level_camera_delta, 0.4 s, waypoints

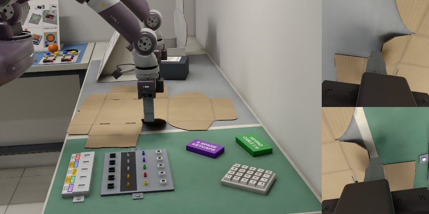R -53 462 1151, 0 100 -1, -3 -1 -100, 0. L -38 462 1518, 0 100 1, -4 1 -100, 0. Base. Camera 513, -1 35 94, 100 4 0

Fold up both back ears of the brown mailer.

R500515485501500500500 L500515515499499500501 B500500500
